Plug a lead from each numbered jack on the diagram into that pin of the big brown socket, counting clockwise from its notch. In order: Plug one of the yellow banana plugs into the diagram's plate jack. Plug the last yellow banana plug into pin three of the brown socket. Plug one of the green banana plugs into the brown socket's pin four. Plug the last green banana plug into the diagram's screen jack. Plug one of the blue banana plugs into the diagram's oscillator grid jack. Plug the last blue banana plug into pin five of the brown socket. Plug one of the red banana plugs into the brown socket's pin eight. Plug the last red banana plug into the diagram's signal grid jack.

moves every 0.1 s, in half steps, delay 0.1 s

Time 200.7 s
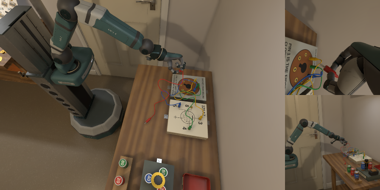C559 R548656378545567441585487551000t518535606i519554608m506545563e423578406

R533576480472488490500
R518566488476492493500
R511548494484494495500
R504526498492496498500t503519489i505478484
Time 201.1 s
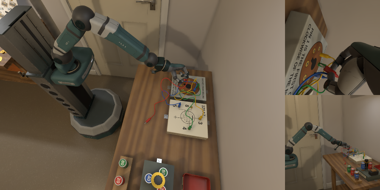C559 R555669374553552433580493559000t517535606i519554608m506545563e434588404

hold
R500500500
R500500500500500500500
Rt503520488i505478483
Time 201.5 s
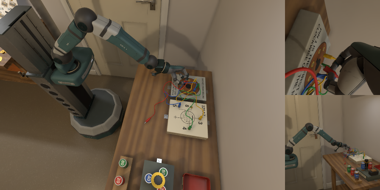C559 R556671374554550433580494560000t517535606i519554609m506545563e436590403

hold
hold
hold
hold
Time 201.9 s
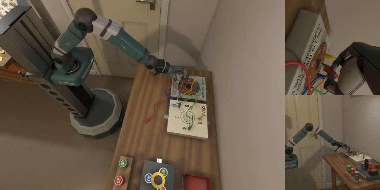C559 R556671374554550433580494560000t517535606i519554609m506545563e436590403

R503508494
R508518489499502498500
R508520489
R506516494
R502508499
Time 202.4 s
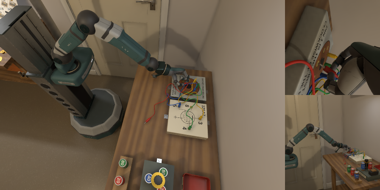C559 R557674372554550432580494559000t517535606i519554609m506545563e438592402

R498506501
R494506501
R492506502
R491506500501500502500
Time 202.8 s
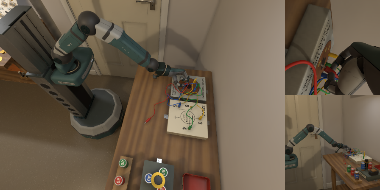C559 R557675372554549432580494559000t517535606i519554609m506545563e439593402

R494504501
R497502504
R498504508
R495502512505500504500
